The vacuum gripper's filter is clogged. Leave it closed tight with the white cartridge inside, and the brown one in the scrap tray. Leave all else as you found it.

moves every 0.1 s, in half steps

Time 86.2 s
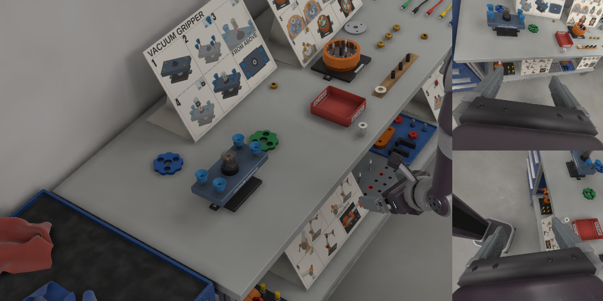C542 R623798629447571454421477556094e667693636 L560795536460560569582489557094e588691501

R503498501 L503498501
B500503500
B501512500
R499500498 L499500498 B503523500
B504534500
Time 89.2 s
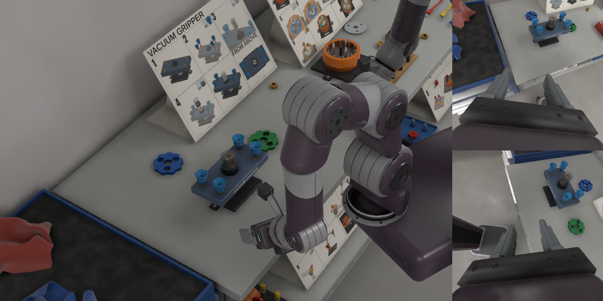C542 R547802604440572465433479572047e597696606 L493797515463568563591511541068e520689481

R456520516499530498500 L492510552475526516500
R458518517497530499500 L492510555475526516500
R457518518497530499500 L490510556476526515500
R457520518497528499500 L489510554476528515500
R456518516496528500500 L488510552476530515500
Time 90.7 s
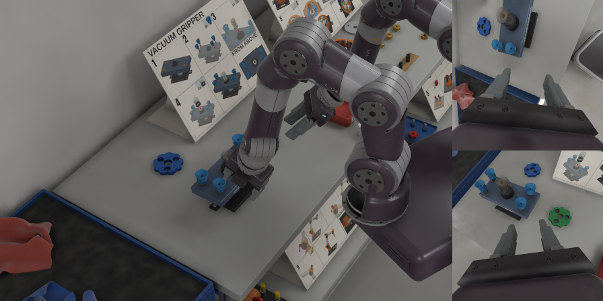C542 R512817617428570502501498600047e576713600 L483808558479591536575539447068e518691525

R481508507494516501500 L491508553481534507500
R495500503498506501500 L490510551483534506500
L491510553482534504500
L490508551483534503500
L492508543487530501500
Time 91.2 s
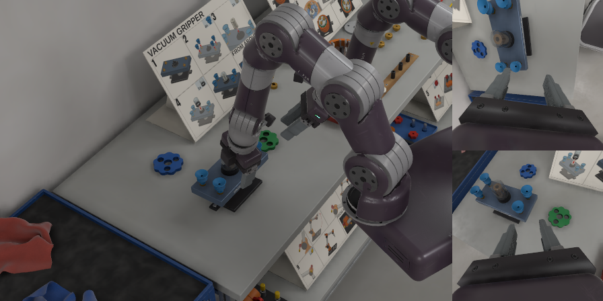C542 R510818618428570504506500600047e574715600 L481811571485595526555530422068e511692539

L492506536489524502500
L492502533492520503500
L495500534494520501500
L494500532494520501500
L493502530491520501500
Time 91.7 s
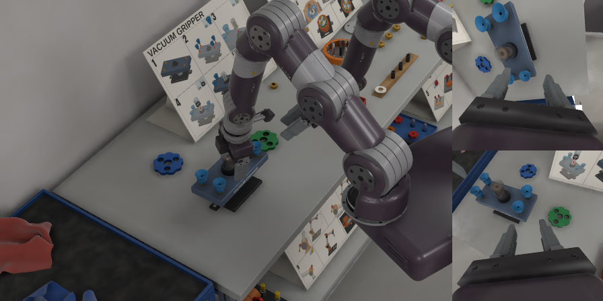C542 R510818618428570504506500600047e574715600 L479813580489597521537524410068e507694548

L493502530489520502500
L493506538488524500500
L493508545487530499500
L491508550486536500500
L490508551486538500500
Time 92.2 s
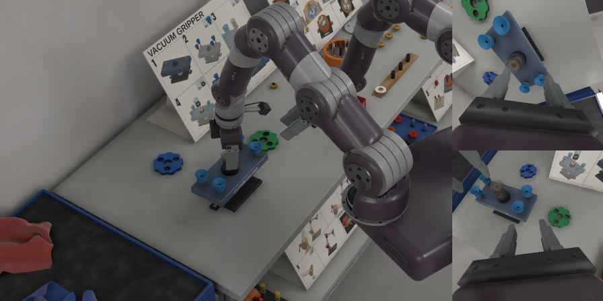C542 R510818618428570504506500600047e574715600 L476816592494599510510511401068e507701555

L490508549487536499500
L492508543488536496500
L496506535490538495500
L496504528490536495500
L499502517493524497500
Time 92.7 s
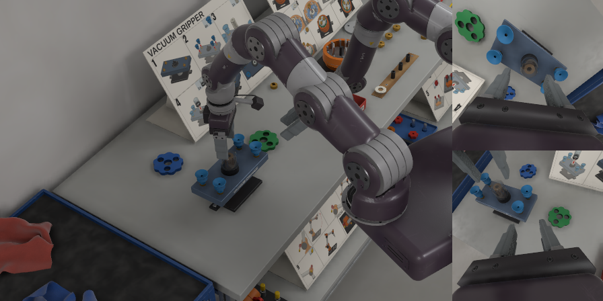C542 R510818618428570504506500600047e574715600 L473818602500600500477500403068e506711563

L501500506497510499500
hold
hold
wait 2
R503498498 L504498500
L506496499
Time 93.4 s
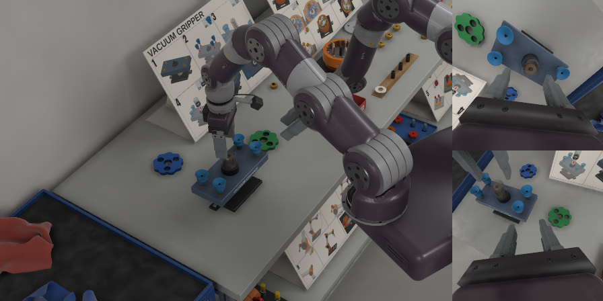C542 R510818618428570504506500600047e574715600 L473818602500600500475500403068e506712564

R504496500
hold
hold
L506518491
L509538485
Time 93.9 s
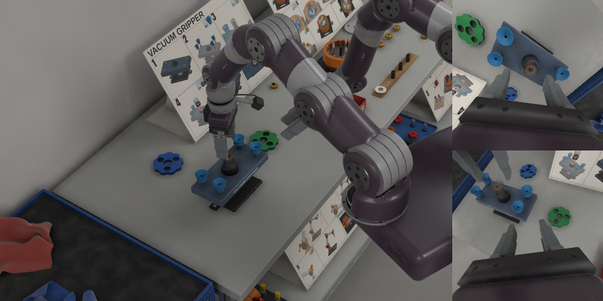C542 R510818618428570504506500600047e574715600 L474820601500600500475500403068e506713564

L507552489
L504558495
L503558498
L503546501
L503524501
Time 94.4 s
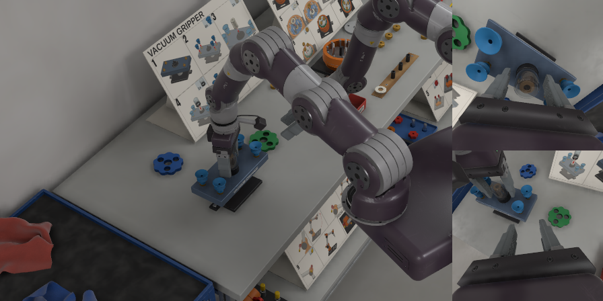C542 R510818618428570504506500600047e574715600 L474833600500600499475500403068e503722567

R503498498
L503498498
hold
L502498499500500500460
L502498499500500500460
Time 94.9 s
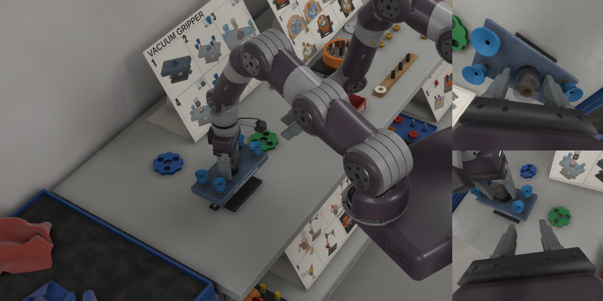C542 R510818618428570504506500600047e574715600 L475835600500600500475500403068e503723567

L502498499500500500460
L503498498500500500490
L503498498500492500490
L503498498500458500490
L503498498500418500500
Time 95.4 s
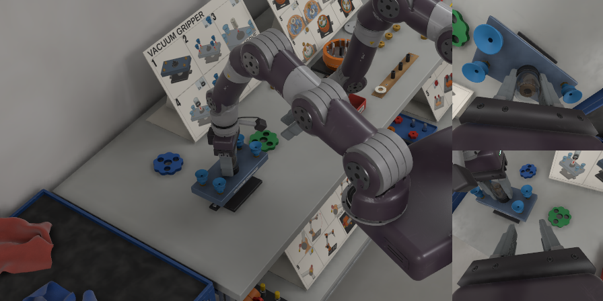C542 R510818618428570504506500600047e574715600 L475835600500600500487500401043e503723567

L503498498500398500500
L503498498500394500500
L503498498500396500500
L503498498502396499500
L503498498502396499500
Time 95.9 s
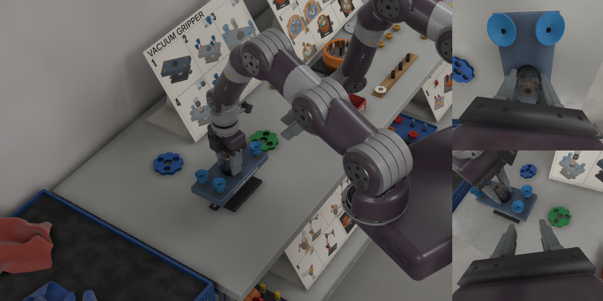C542 R510818618428570504506500600047e574715600 L475835600500600500573500432043e503723567

L503498498500396500500
L503498498500396500500
L503498498500396500500
L503498498500396500500
L503498498502404499500
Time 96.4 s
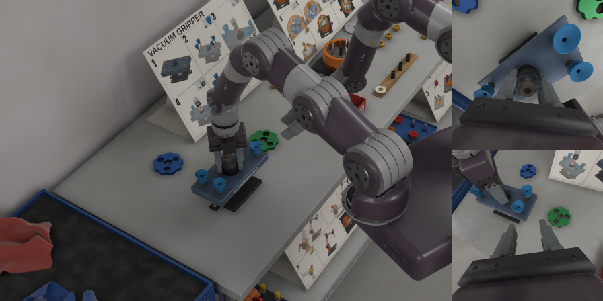C542 R510818618428570504506500600047e574714600 L475835600500600500598500522043e503723567

L503498498502438499500
hold
hold
hold
L503498498500500500512
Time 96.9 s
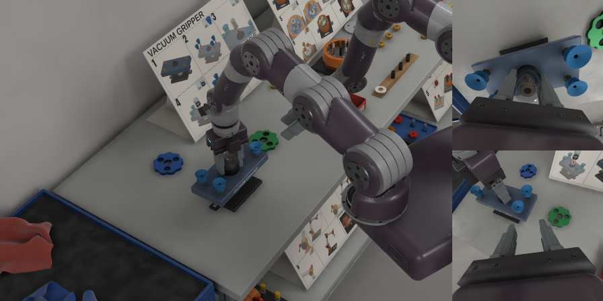C542 R510818618428570504506500600047e574714600 L475835600500600500588500547043e503723567

hold
hold
hold
L500496500500526500500
L502498499500570500500
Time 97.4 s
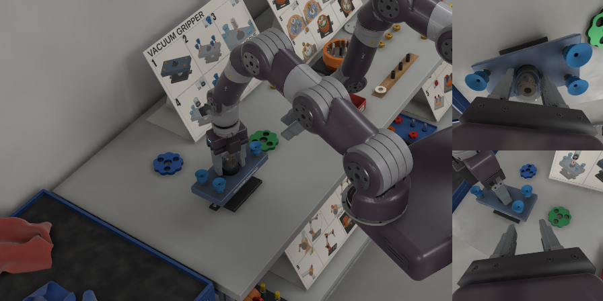C542 R510818618428570504506500600047e574715600 L475835600500600500591500541055e503723567

L503498501500602500500
L503498501500612500500
L502496499500614500500
L502496499500612500500
L503498498500612500500
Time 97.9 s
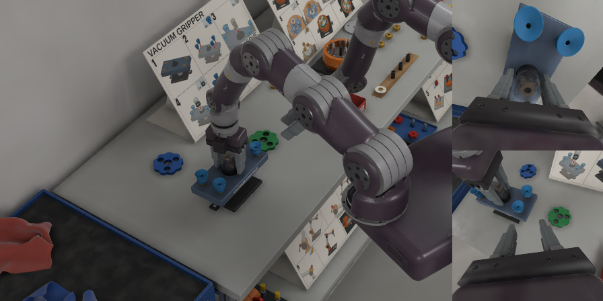C542 R510818618428570504506500600047e574715600 L474835600500600500584500446055e503723567

L503498498500614500500
L503498498501614502500
L503498501501612502500
L503498501498612501500
L502496499498614501500
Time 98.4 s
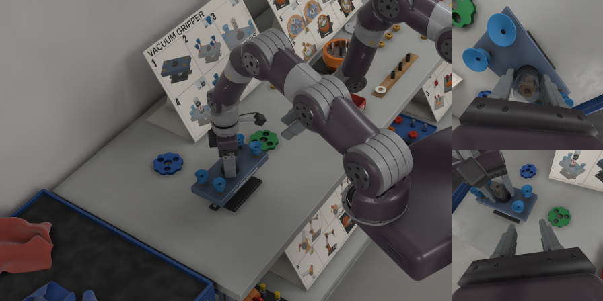C542 R510818618428570504506500600047e574715600 L475835600500600500495500400055e503723567

L503498498500614500500
L502498499500612500500
L502498499500612500500
L502498499499614503500
L503498498499614503500
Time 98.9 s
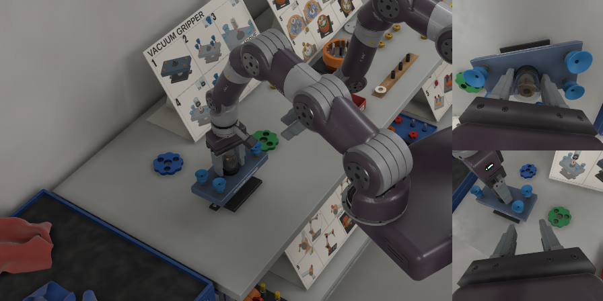C542 R510818618428570504506500600047e574715600 L475835600500600500417500445055e503723567

L504498500498612501500
L503496501500612500500
L502498499500614500500
L502498499500614500500
L502498499499612503500
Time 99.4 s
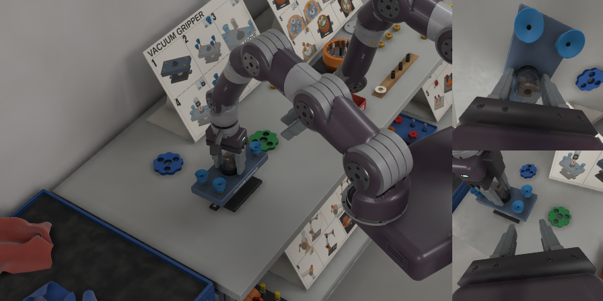C542 R510818618428570504506500600047e574715600 L475835600501600500416501554055e503723567

L502496499499612503500
L503496498500614500500
L504498500500614500500
L503498498501612502500
L502498499501612502500
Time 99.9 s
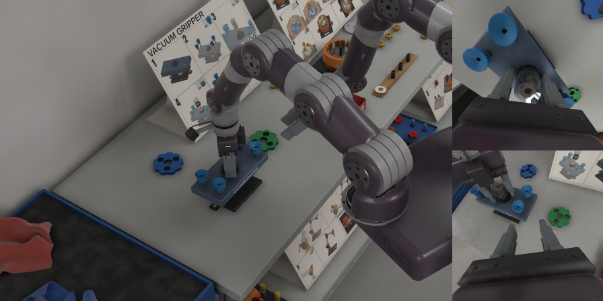C542 R510818618428570504506500600047e574715600 L475835600500600500494500600055e503723567

L502498499500612500500
L502498499500588500500
L503498498500544500500
hold
hold
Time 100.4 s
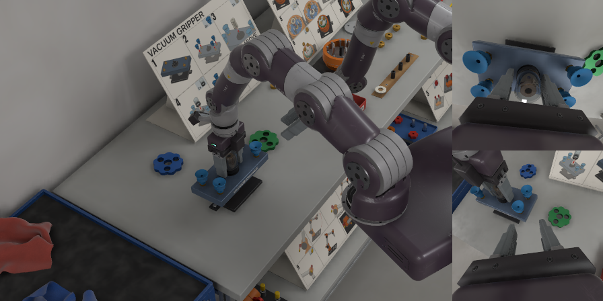C542 R510818618428570504506500600047e574715600 L475835600501600500561500579055e503723566

hold
L503498501501500502460
L503498501501500502460
L502498499500500500460
L502498499500500500490
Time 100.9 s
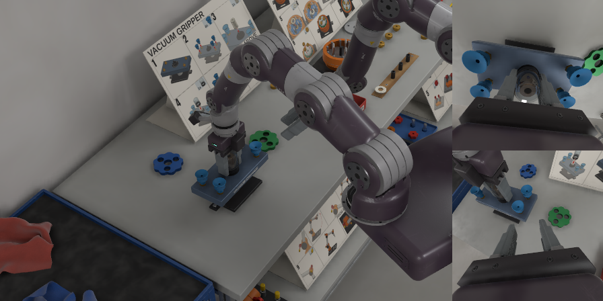C542 R510818618428570504506500600047e574715600 L475835600500600500561500579042e503723566

L502498499500474500490
L502496499500430500490
L502496499500398500500
L502496499500388500500
L502496499500388500500
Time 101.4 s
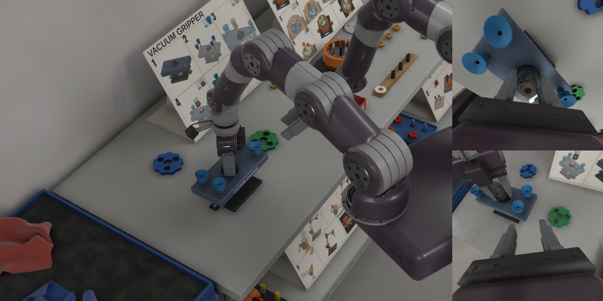C542 R510818618428570504506500600047e574715600 L475835600500600500491500600042e503723567

L502498499500386500500
L502498499502386499500
L502498499502386499500
L502498499502388499500
L502498499502388499500
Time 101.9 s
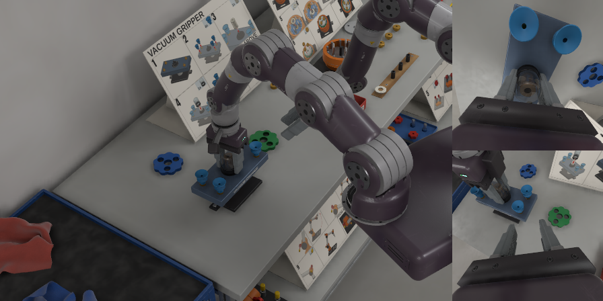C542 R510818618428570504506500600047e574715600 L475835600500600499409500542042e503723567

L502498499502386499500
L502498499502386499500
L502498499502386499500
L502498499502388499500
L503498498502388499500
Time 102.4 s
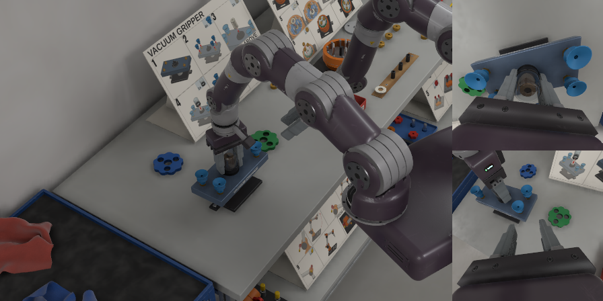C542 R510818618428570504506500600047e574715600 L475835600500600499413499451042e503724567

L503498498503386501500
L503498498503386501500
L503498498503386501500
L503498498503386501500
L503498498503388501500
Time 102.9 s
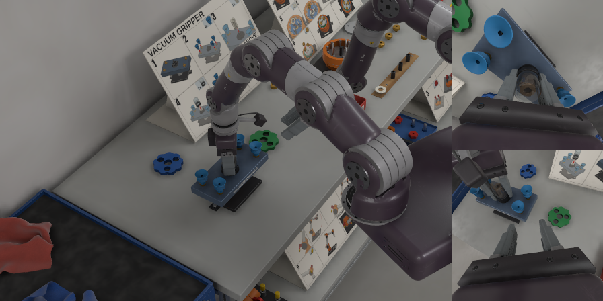C542 R510818618428570504506500600047e574714600 L474835600500600499510499400042e503724566

L503498498503388501500
L503498498503386501500
L503498498503386501500
L503498498503386501500
L503498498503386501500
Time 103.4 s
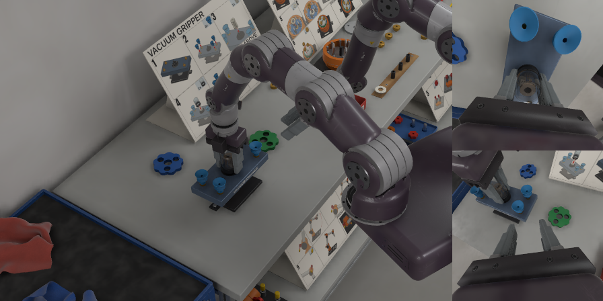C542 R510818618428570504506500600047e574714600 L475835600501600499591499459042e503724566

L503498498501388502500
L503498498501388502500
L503498498501386502500
L502498499501412502500
L502498499501456502500
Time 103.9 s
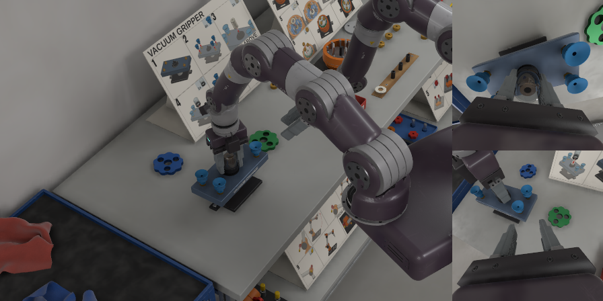C542 R510818618428570504506500600047e574714600 L475835600500600500589500546042e503723566

hold
hold
L502498499501500502512
hold
hold
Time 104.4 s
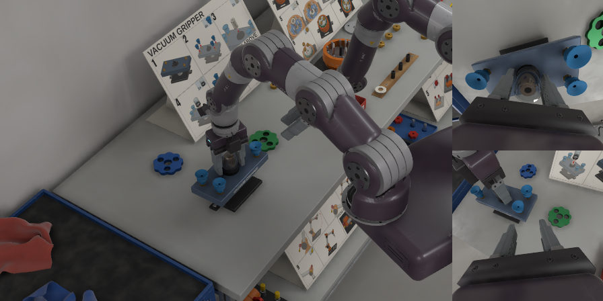C542 R510818618428570504506500600047e574715600 L475835600500600500588500548054e503723566

hold
L503498498500508500500
L503498498500548500500
L503498501500588500500
L503496501500608500500
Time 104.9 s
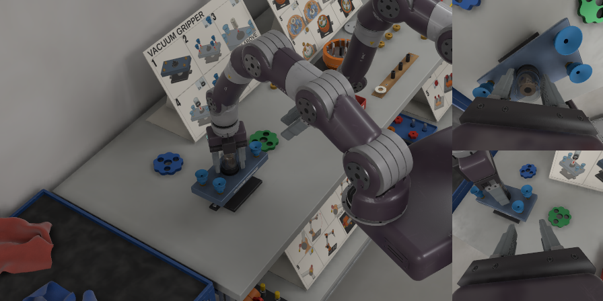C542 R510818618428570504506500600047e574715600 L475835600500600500600500507054e503724566

L502498499499614503500
L502498499501614502500
L502498499500612500500
L502496499500612500500
L503498498498614501500
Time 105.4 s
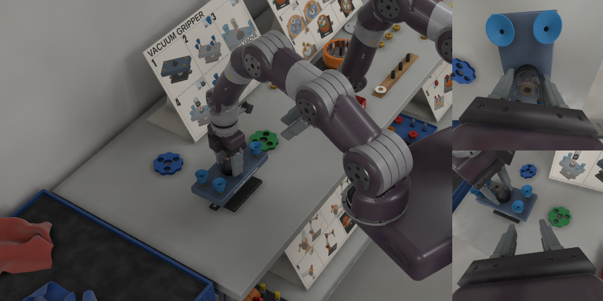C542 R510818618428570504506500600047e574715600 L474835600500600500556500417054e503724566

L503498501499614503500
Re502502499 L503496501500612500500e496498505
L502496499500612500500
L503500498500614500500
L502498499500614500500
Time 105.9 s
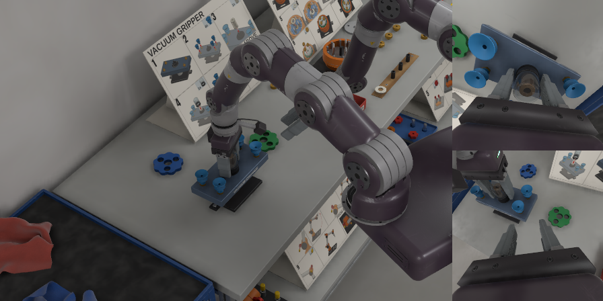C542 R510818618428570504506500600047e574715599 L475835600500600500456500410054e503723566

L502496499498614501500
L502496499499612503500
L504498500501612502500
L503498498500614500500
L503498498498614501500
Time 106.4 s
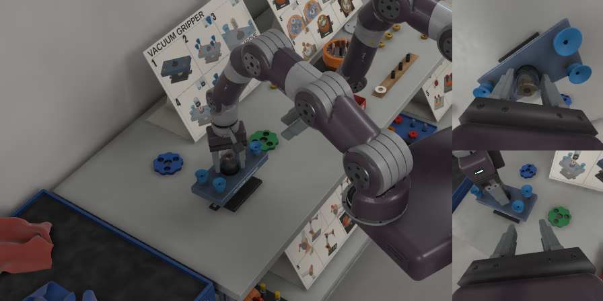C542 R510818618428570504506500600047e574715599 L474835600500600500400500493054e503723566

L502498499498612501500
L502498499500612500500
L503498498501614502500
L503498501501614502500
L504498500498612501500
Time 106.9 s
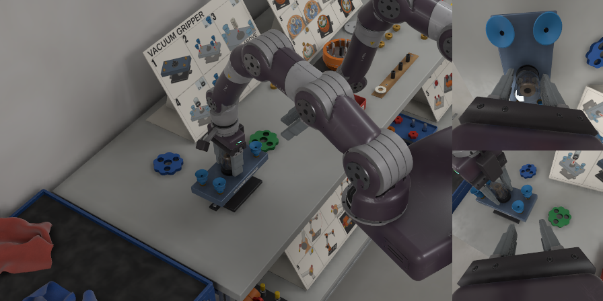C542 R510818618428570504506500600047e574715599 L475835600500600500444500583054e503723566

L503498498498612501500
L502498499501612502500
L502498499501614502500
L502496499500614500500
L502496499500606500500
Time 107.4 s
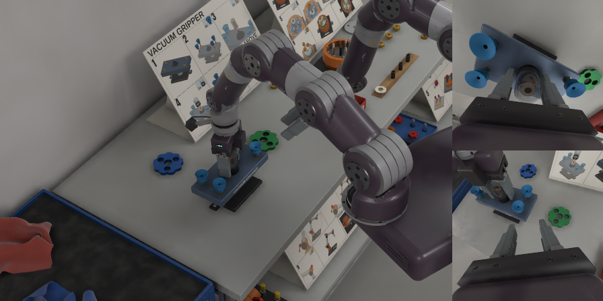C542 R510818618428570504506500600047e574715599 L475835600500600500534500594054e503723566

L502498499500566500500
L503498501501524502500
hold
hold
L503498498500498500460
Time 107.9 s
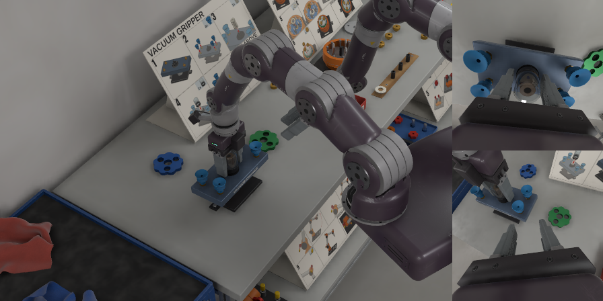C542 R510818618428570504506500600047e574715599 L475835600500600500560500580054e503723566

L503498498500500500460
L503498498500500500460
L503498498500500500490
L503498498500492500490
L503498498500454500490
L503498498500412500500
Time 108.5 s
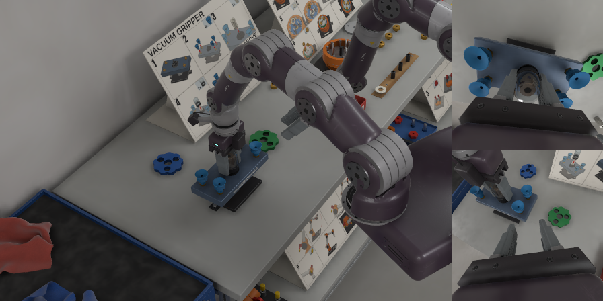C542 R510818618428570504506500600047e574715599 L475835600500600500549500587043e503723566

L503498498500390500500
L502498496501388497500
L502498496502388499500
L502498496502386499500
L502498496502386499500
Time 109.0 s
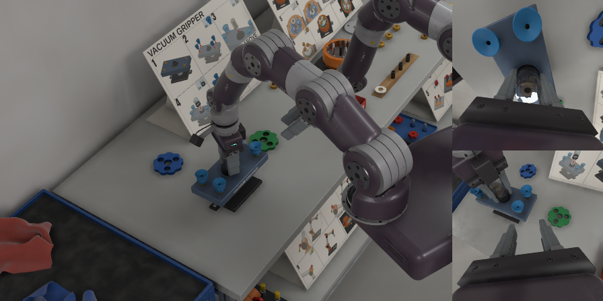C542 R510818618428570504506500600047e574715599 L475835600500600500450500587043e504723566

L502498496502386499500
L502498496502388499500
L502498496502388499500
L502498496500386500500
L502498496500386500500
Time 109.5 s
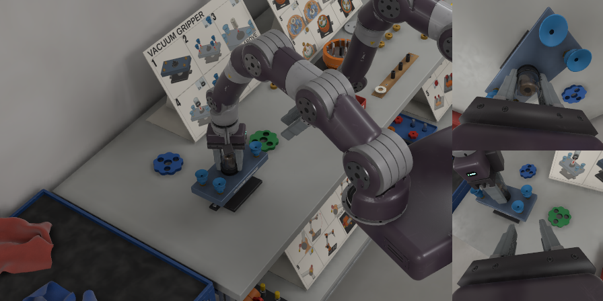C542 R510818618428570504506500600047e574715599 L475835600500600500400500501043e503723566

L503498498500388500500
L503498498500388500500
L505498497502386499500
L505498497502386499500
L505498497501388497500
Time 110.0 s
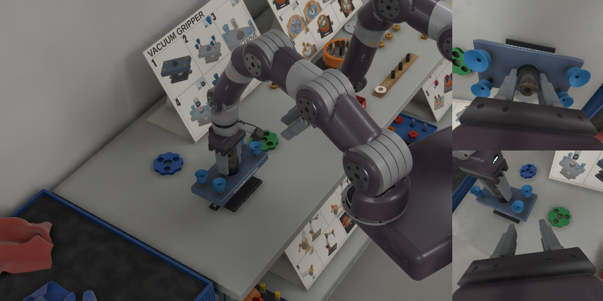C542 R510818618428570504506500600047e574715599 L475835600499600500449500414043e504723566

L503498498501388497500
Re501502502 L503498498501386497500e493500504
L503498498502386499500
L503498498502388499500
L503498498502388499500
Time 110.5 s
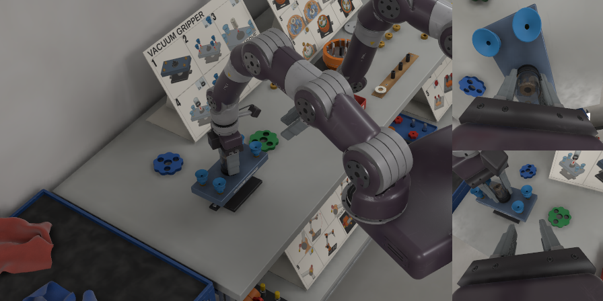C542 R510818618428570504506500600047e575715599 L475834600500600499540499408043e503723567

L503498498503386501500
L503498498503386501500
L503498498503386501500
L503498498503388501500
L503498498500388500500
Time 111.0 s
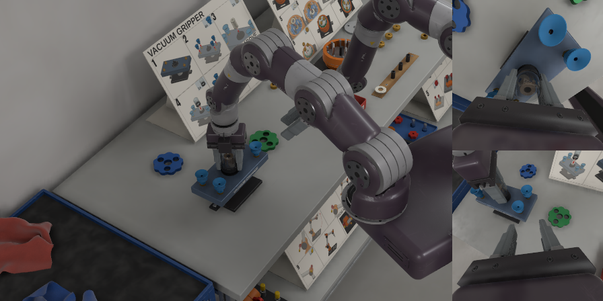C542 R510818618428570504506500600047e575715599 L475834600500600500600500498043e503723566

L503498498500394500500
L503498498500432500500
hold
L503498498500496500500
hold
